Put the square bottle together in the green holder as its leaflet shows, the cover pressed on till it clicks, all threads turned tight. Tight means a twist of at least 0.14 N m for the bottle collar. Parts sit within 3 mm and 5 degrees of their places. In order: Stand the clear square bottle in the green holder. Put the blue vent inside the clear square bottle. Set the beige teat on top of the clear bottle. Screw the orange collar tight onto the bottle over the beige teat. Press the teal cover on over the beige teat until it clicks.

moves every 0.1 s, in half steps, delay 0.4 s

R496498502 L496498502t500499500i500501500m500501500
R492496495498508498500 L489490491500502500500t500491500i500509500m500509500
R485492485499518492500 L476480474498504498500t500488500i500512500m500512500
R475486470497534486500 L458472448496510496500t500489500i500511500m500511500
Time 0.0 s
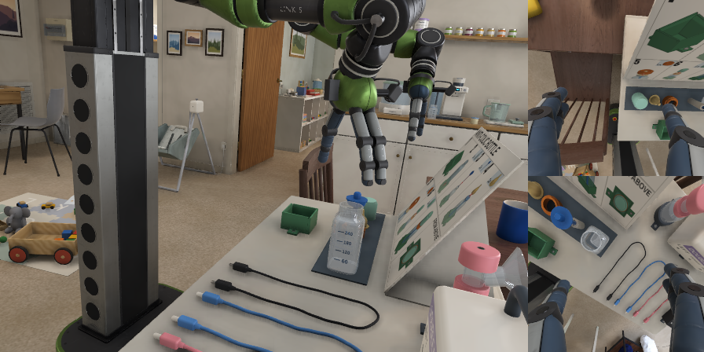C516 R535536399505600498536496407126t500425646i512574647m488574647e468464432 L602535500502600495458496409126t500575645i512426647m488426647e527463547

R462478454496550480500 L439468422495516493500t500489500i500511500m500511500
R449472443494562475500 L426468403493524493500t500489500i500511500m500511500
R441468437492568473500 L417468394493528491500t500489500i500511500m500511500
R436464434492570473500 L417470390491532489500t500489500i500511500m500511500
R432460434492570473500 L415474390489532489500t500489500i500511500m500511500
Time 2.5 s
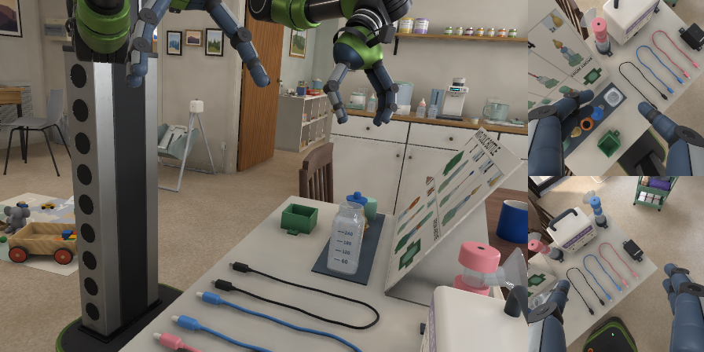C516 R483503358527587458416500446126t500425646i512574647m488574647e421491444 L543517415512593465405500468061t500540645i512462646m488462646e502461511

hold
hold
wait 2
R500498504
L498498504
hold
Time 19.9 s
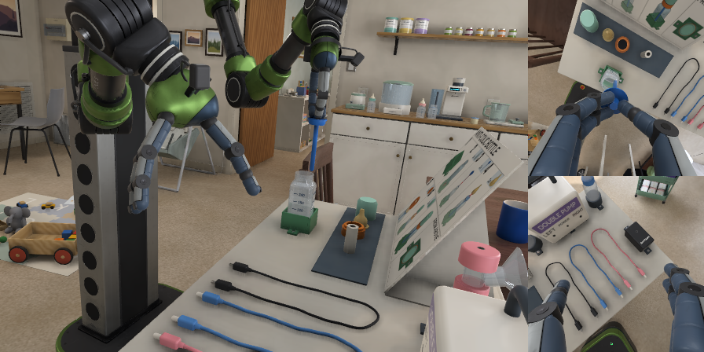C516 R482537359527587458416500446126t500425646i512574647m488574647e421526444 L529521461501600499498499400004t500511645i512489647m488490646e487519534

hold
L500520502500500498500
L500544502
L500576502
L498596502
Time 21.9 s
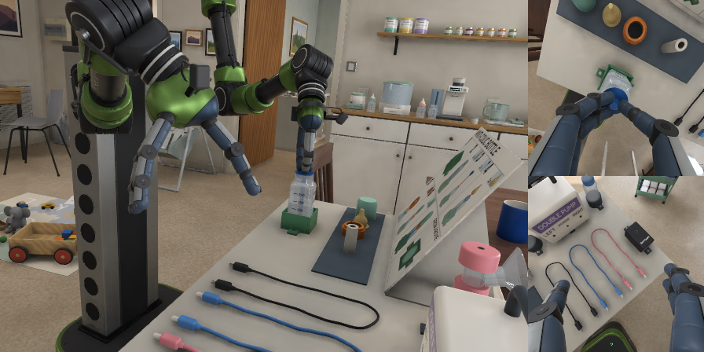C516 R482537359527587458416500446126t500425646i512574647m488574647e421526444 L528554463501600500498500400003t500511645i512489647m488490646e478526546

L500502502500494500500t500500501i500501500m500501500
L500500502500492500500t500502500i500498500m500498500
L502498504t500503500i500497500m500497500
L508490505500496500500t500504500i500496500m500496500
L522482506500496498500t500509500i500491500m500491500
L549492508500494496500t500517500i500484500m500483500
L577514511503492490500t500519500i500482500m500481500
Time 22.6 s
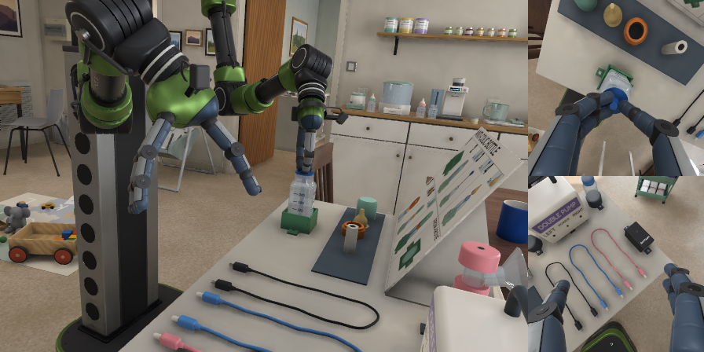C516 R482537359527587458416500446126t500425646i512574647m488574647e421526444 L528553463501600500501500400006t500512645i512488647m488489646e478526546

L597540513503484484500t500514500m500486500
L605552513506476474500
L603560513507466465500
L597562515510460455500
L587562512510456451500
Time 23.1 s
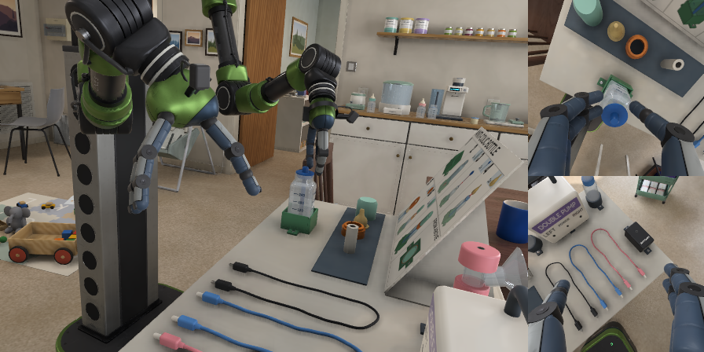C516 R482537359527587458416500446126t500425646i512574647m488574647e421526444 L539555464505600502506501400045t500532645i512470647m488470647e482525544

L577560511510458453500
L560552505508466461500
L544544504505476470500
L524528502502486480500
L510514503501494490500
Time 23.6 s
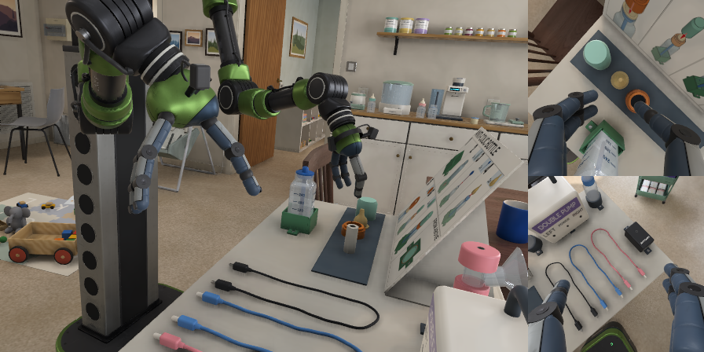C516 R482537359527587458416500446126t500425646i512574647m488574647e421526444 L560568467530594514534503406050t500534645i512467647m488467646e482524542

hold
hold
hold
L498512502
L498526502
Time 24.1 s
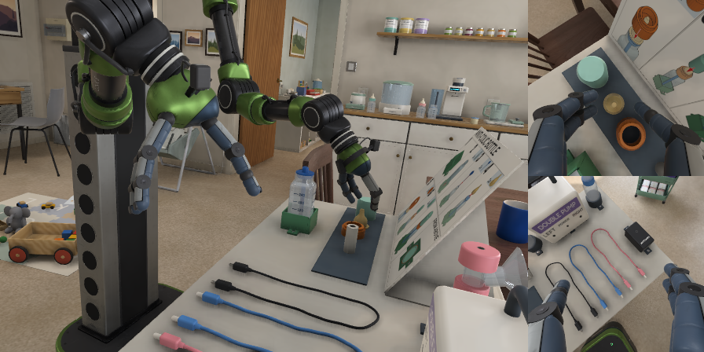C516 R482537359527587458416500446126t500425646i512574647m488574647e421526444 L566574467540589521545500411050t500534645i512467647m488467646e482524540

L498542504
L500550504
L500546504
L500538502
L498522502
hold
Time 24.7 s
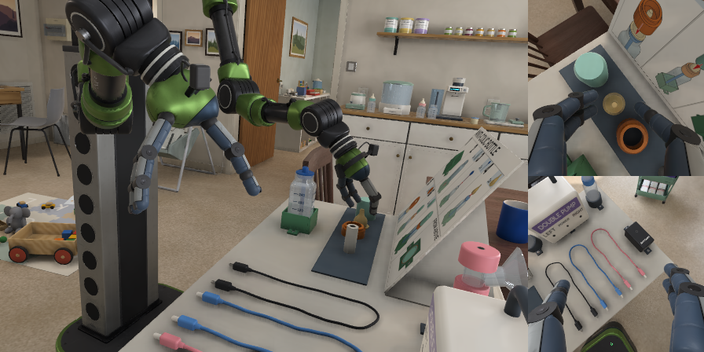C516 R482537359527587458416500446126t500425646i512574647m488574647e421526444 L565578467541589521545500411050t500534645i512467647m488467646e482524540

L500502502
hold
hold
hold
Lt500495500i500505500m500505500
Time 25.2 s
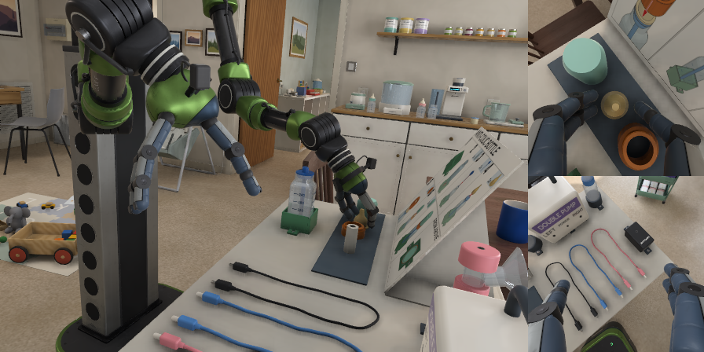C516 R482537359527587458416500446126t500425646i512574647m488574647e421526444 L565585467541589521545500411050t500534645i512467647m488467646e483523540

hold
Li500505500m500505500
Lt500495500i500505500m500505500
Lt500495500i500505500m500505500
Li500505500m500505500
Lt500496500i500505500m500505500
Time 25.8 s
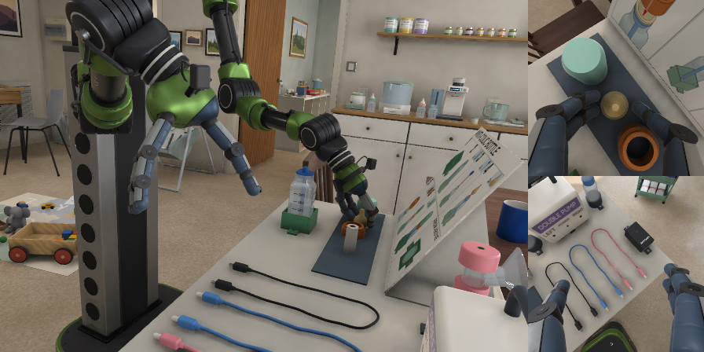C516 R482537359527587458416500446126t500425646i512574647m488574647e421526444 L566585467541589520545500411042t500530645i512471647m488471647e483523540

Lt500496500i500505500m500505500
Lt500496500i500505500m500505500
Lt500496500i500505500m500505500
Lt500501500i500505500m500501500
Lt500501500i500505500m500499500
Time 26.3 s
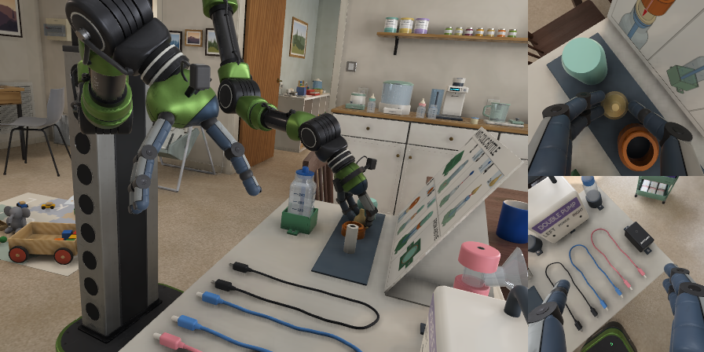C516 R482537359527587458416500446126t500425646i512574647m488574647e421526444 L566585467541589520545500411030t500524645i512477647m488477646e483523540

Li500502500
Lt500495499i500501499m500504499
Lt500493499i500502499m500505499
Lt500495499i500501499m500504499
L498488502i500502499
L496468504500502500500t500496499i500503499m500504499
L490442501498506500500
L478416500498512500500
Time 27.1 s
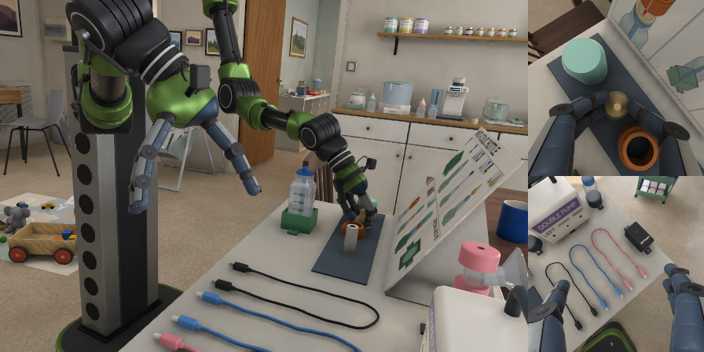C516 R482537359527587458416500446126t500425646i512574647m488574647e421526444 L566585467541589520545500411023t500522645i512483647m488480647e483523540

L460400498500518500500t500495499
L442392497500524500500t500495498i500504499m500505499
L426394497500528500500t500494498
L414398494500530500500m500506498
L406406496502530500500
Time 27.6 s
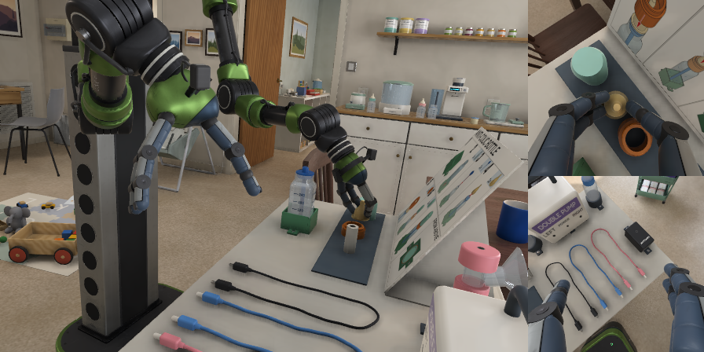C516 R482537359527587458416500446126t500425646i512574647m488574647e421526444 L564575467541589518541499409023t500522645i512483647m488480647e480525543

L398412493502530500500
L396422493500528500500
L396436493500526500500
L408460494500520502500
L428488496502514502500
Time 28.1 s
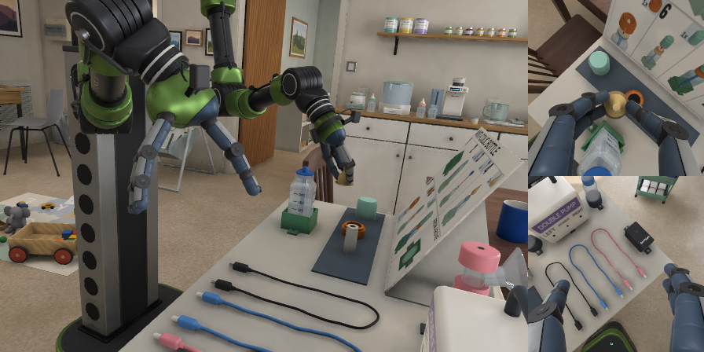C516 R482537359527587458416500446126t500425646i512574647m488574647e421526444 L547554465545589509522500402022t500521645i512483647m488480647e473528548

L454504498
L476508500500504500500
hold
hold
hold
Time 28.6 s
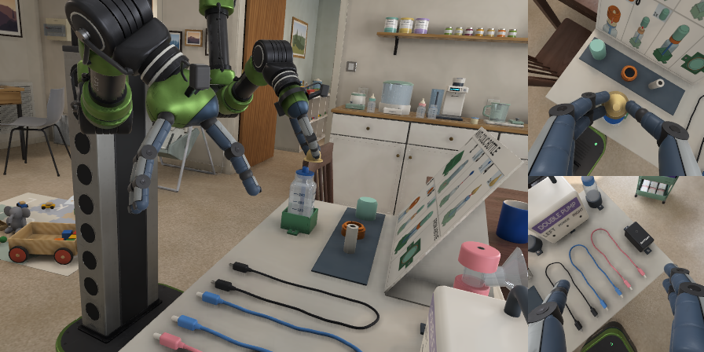C516 R482537359527587458416500446126t500425646i512574647m488574647e421526444 L529544463546589503506500400022t500521645i512483647m488480647e468529551

L500510504502500502500
L502522504
L502528504502500502500
L500526504
L500520504
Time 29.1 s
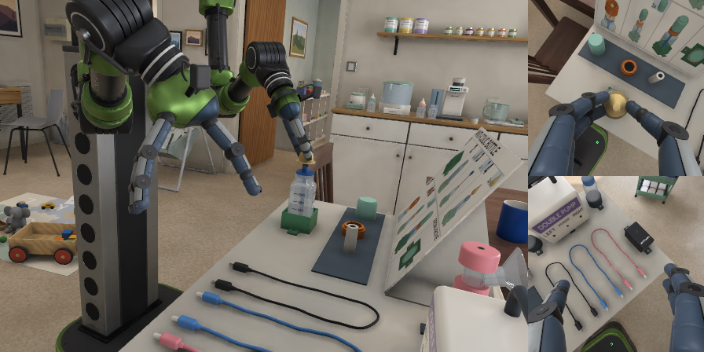C516 R482537359527587458416500446126t500425646i512574647m488574647e421526444 L527546463545589502505500400022t500521645i512483647m488480647e468529552

L500516504
hold
hold
hold
hold
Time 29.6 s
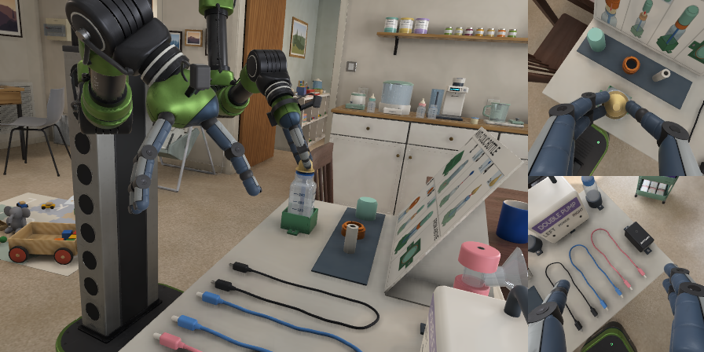C516 R482537359527587458416500446126t500425646i512574647m488574647e421526444 L527551463545589503505501400022t500521645i512483647m488480647e467530553

L498500502500498500500t500497499i500502499m500503499
L498498502500496500500t500501500i500501500m500501500
L498498502500494500500t500502500i500498500m500498500
L500494502500492500500t500503500i500497500m500497500
L502478502500494502500t500503500i500495500m500496500
L510462499500496504500t500507500i500489500m500492500
L537476491499498512500t500515500i500482500m500485500
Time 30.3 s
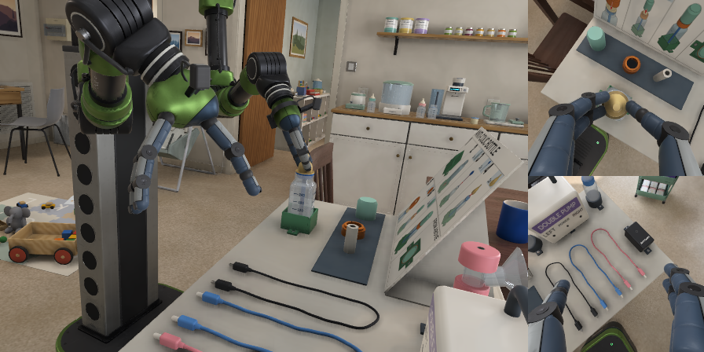C516 R482537359527587458416500446126t500425646i512574647m488574647e421526444 L527551463545589504506501400024t500522645i512483647m488480647e467530553

L568506486498500522500t500518500i500479500m500481500
L588544480497500532500
L592572478495500538500
L590588478494500540500
L584594479494500540500
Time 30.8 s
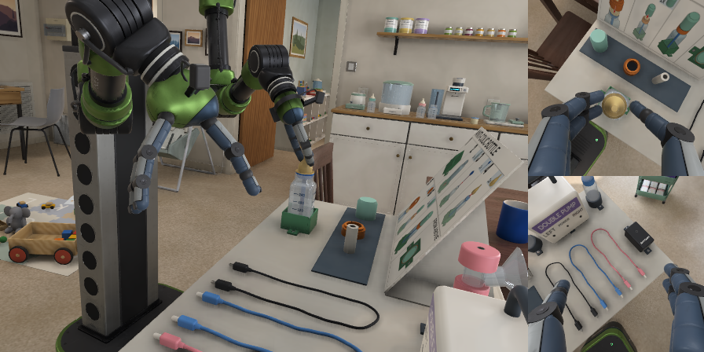C516 R482537359527587458416500446126t500425646i512574647m488574647e421526444 L530548462541591505510501400047t500533645i512469647m488469647e471528548

L578594479495498538500
L570592480495498532500
L558578483496498524500
L541560488497500516500
L525534494
